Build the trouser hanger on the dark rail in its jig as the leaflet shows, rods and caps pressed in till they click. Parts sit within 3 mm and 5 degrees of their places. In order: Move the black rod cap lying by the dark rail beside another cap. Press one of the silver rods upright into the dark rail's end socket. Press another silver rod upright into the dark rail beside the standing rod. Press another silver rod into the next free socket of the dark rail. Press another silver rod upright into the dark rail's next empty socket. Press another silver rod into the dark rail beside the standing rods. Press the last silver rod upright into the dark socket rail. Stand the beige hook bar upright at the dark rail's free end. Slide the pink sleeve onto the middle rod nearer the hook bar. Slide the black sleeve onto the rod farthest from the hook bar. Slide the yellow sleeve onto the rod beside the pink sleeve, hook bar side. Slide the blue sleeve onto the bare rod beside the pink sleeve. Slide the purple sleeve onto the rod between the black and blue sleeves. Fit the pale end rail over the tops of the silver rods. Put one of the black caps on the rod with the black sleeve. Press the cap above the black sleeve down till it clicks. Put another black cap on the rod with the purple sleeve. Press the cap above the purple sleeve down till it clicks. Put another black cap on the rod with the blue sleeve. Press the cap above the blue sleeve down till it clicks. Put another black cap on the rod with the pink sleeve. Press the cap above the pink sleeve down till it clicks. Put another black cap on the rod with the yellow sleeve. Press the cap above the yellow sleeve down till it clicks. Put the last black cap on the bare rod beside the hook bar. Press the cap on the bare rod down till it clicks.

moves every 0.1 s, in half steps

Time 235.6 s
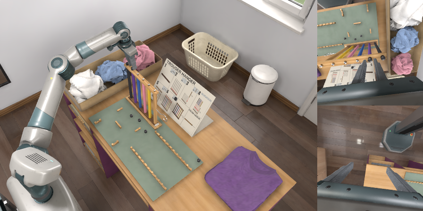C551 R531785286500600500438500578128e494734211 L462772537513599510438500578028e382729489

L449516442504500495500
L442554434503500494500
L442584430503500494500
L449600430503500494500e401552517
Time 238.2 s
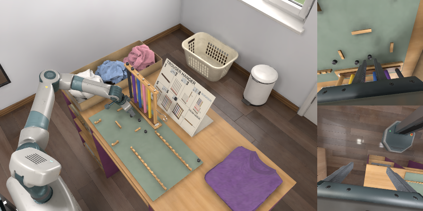C551 R531784286500600500438500578128e494734211 L457850514526594521438500578028e358761497

L500538500
L497528499
hold
hold
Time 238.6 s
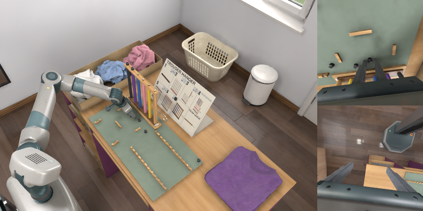C551 R531784286500600500438500578128e494734211 L457855514526594521438500578028e359763497

hold
L499498498500500500472
hold
hold
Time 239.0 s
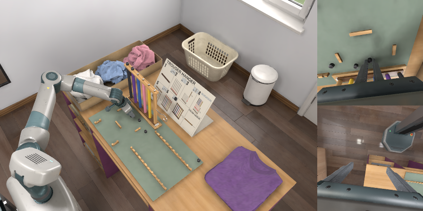C551 R531784286500600500438500578128e494734211 L457855513526594521438500578017e359763497

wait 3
L497478499
L498454501
L498418501e492464498
L499390503e486452496
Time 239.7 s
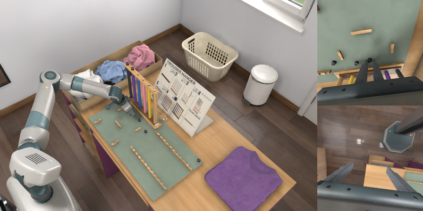C551 R531784286500600500438500578128e494734211 L457849514526594521438500578017e357761497

L500370504e488448495
L501362506e490450494
L502358508500500500500e496446493
L502358508e500442491
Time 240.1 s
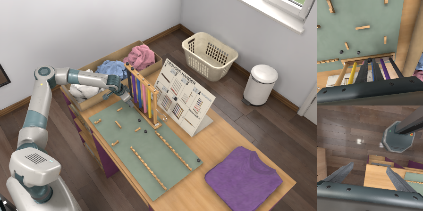C551 R531785286500600500438500578128e494734211 L457827515527594521438500578017e355752496

L502356508
L502358508
L502358508
L502358508
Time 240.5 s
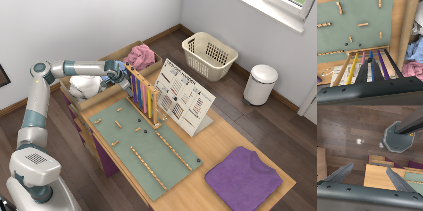C551 R531784286500600500438500578128e494734211 L458803516527594521438500578017e355743494

L502356508e520442486
L505358509e525438483
L511360515e536436482
L523370524e551440480
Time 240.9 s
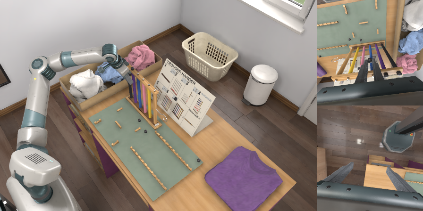C551 R531784286500600500438500578128e494734211 L459779518527594520438501578017e359733492

L547400542
L567442557
L562494552
L541530536
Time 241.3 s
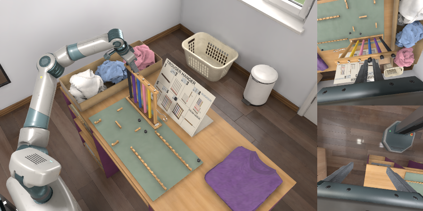C551 R531785286500600500438500578128e494734211 L469767526526595520438501578017e372727489

L517536518
hold
hold
hold
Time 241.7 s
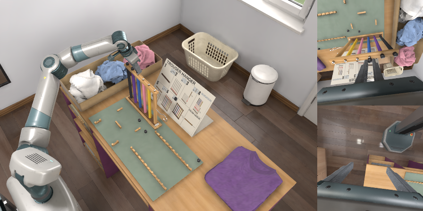C551 R531784286500600500437500578128e494734211 L471771528527594521438500578017e374730490

L500500500
hold
hold
hold
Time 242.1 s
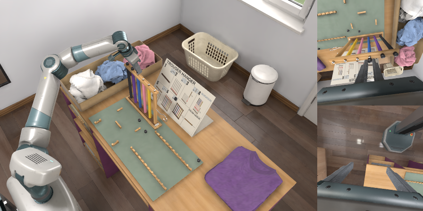C551 R531784286500600500438500578128e494734211 L471772528526594521438500578017e374730490

hold
L495500498
L495504498
L496508500
L497512499
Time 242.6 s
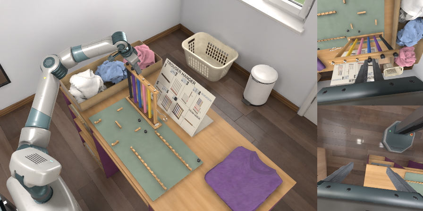C551 R531784286500600500438500578128e494734211 L471773528526594521437500578017e374730490

L497516499
L497516499
hold
L497504499500500500510
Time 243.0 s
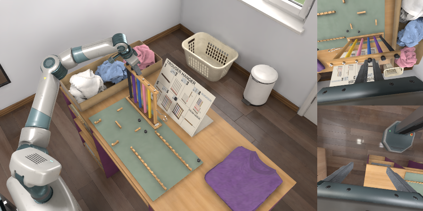C551 R531784286500600500438500578128e494734211 L471775528526594521437500578017e373731491

L499500498500500500508
hold
hold
hold
hold
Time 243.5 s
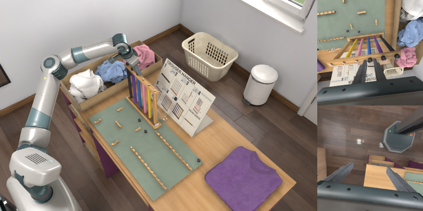C551 R531785286500600500438500578128e494734211 L471775528526594521437500578025e373731491

L498496501498500504500
L499492503493500508500
L502486503488500516500
L502482503485500518500
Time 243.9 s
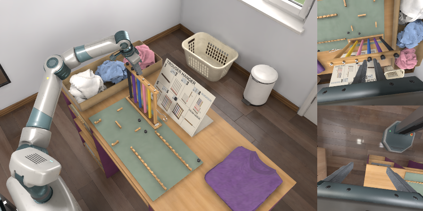C551 R531784286500600500438500578128e494734211 L471774529521596517438500578025e378730490

L504482502487500517500e572480477
L501484502489500513500
hold
L497494499498500504500
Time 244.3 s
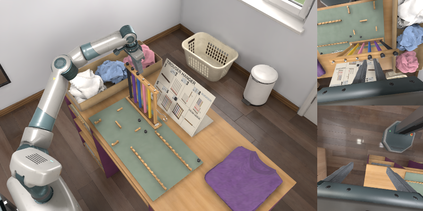C551 R531785286500600500438500578128e494734211 L472772529514598510438501578025e387728487

hold
hold
hold
L497498499500500500475
hold
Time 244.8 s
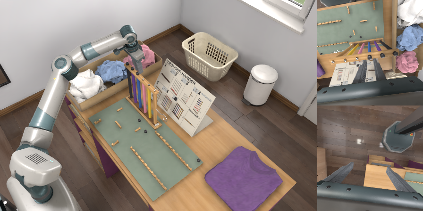C551 R531785286500600500438500578128e494734211 L472772529514599510438500578020e388727487

hold
hold
L497502499
L497508499
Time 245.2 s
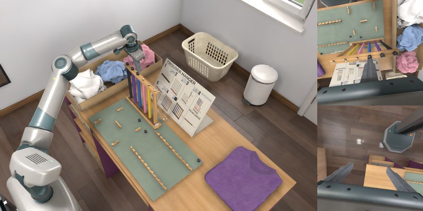C551 R531785286500600500438500578128e494734211 L472772529514599510438501578000e388727487

L497516499
L497526499
L497532499
L496544500
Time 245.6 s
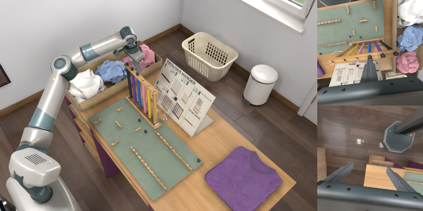C551 R531784285500600500438500578128e494734211 L472773529514598511438500578000e387728487

L498548501
L499548503
L500540504
L501524506
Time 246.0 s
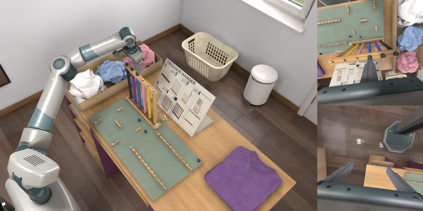C551 R530785285500600500437500578128e495734211 L471773528515598512438500578000e387729488

L500510504
L500496504
L498492501
L496490498500500500500
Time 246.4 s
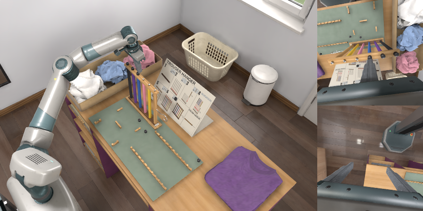C551 R531785286500600500438500578128e494734211 L472773529513599510438500578000e389729487

L494490497500500500526
hold
hold
hold
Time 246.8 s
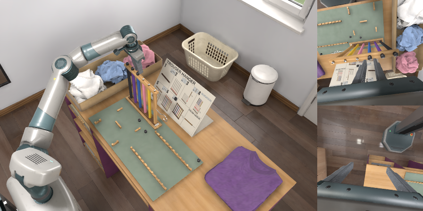C551 R531784285500600500438500578128e494734211 L472772529513599510438500578026e388728487

L497504499
L496514498
L494520497e490504503
L491520496
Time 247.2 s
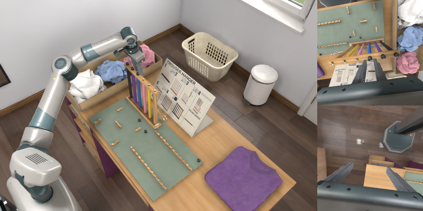C551 R531784286500600500438500578128e494734211 L472775529513599510438500578026e387729487

L492514498
hold
hold
hold
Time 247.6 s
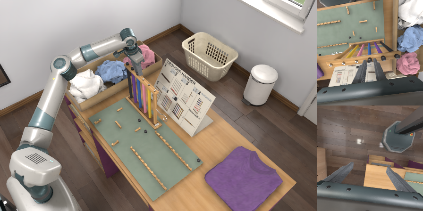C551 R531784286500600500438500578128e494734211 L471776528513599510438500578026e386729488

L497500499500500500474
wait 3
L497498499
L497494499
L497492499
hold
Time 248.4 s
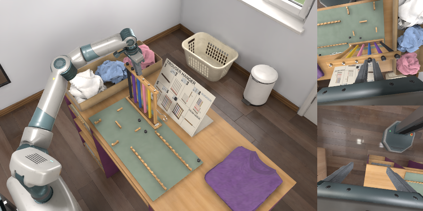C551 R531785286500600500438500578128e494734211 L471776528513599510438500578017e386729488

hold
hold
L496494498
L496496498502500499511
hold
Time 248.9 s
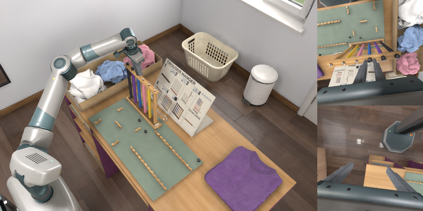C551 R531784286500600500438500578128e494734211 L471776528513599510438500578028e386729488

L496500498500500500500
hold
hold
hold
